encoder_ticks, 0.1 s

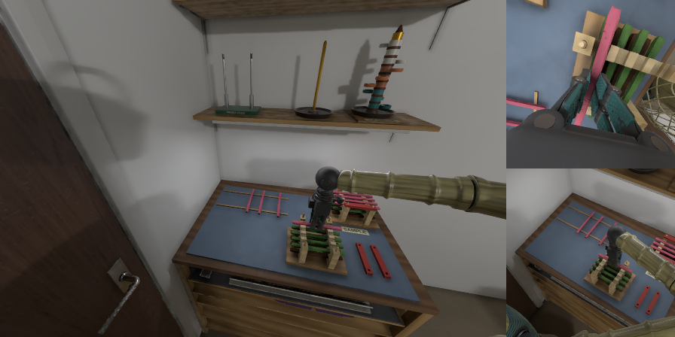R joints 114 66 60 122 -86 -79 -20, 610 -333 124, 0 0 -100, -95 30 0, 13. Torso joints 670. Base. Camera 140 -11 693, 86 -9 -51, -11 -99 0
3344,2801,2735,3434,1070,1150,1825,13,670,0,0,2048

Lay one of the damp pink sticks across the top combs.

3343,2801,2734,3434,1070,1151,1825,28,670,0,0,2048
